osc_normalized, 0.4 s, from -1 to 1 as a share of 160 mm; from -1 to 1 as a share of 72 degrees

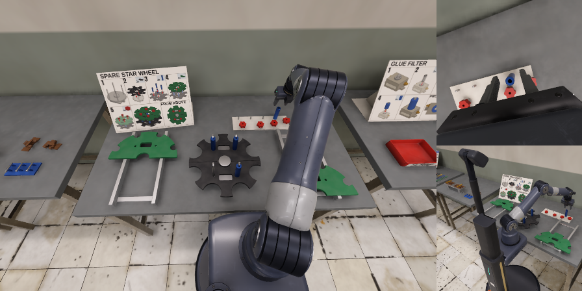R 713 -216 115, 34 0 -94, -2 -100 0, 46. Base. Head -3 54. Camera 14 149 735, 58 -3 -81, -5 -100 0

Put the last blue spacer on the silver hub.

[-0.012, 0.017, -0.253, 0.000, 0.000, 0.000, 0.16, 0.000, 0.000, 0.000, 0.000, 0.000]
